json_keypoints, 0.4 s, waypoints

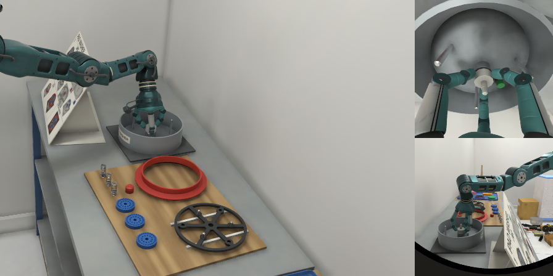R 628 222 60, 18 15 -97, 17 97 18, 37, tips 0 -27 152, 22 13 152, -24 14 153. Base. Camera 75 -1301 945, 40 78 -49, 91 -39 13
{"arm": {"points": [606.8, 204.7, 177.3, 623.2, 194.8, 55.4, 632.7, 249.9, 65.5], "thumb": [0.0, -26.8, 152.1], "index": [21.9, 12.6, 152.0], "middle": [-24.2, 14.0, 152.7]}, "base": [0.0, 0.0, 0.000]}

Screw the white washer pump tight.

{"arm": {"points": [623.3, 194.6, 177.1, 643.0, 195.8, 55.0, 616.4, 248.9, 66.1], "thumb": [0.0, -28.9, 152.1], "index": [24.4, 13.9, 152.1], "middle": [-24.5, 14.5, 152.6]}, "base": [0.1, 0.0, 0.000]}
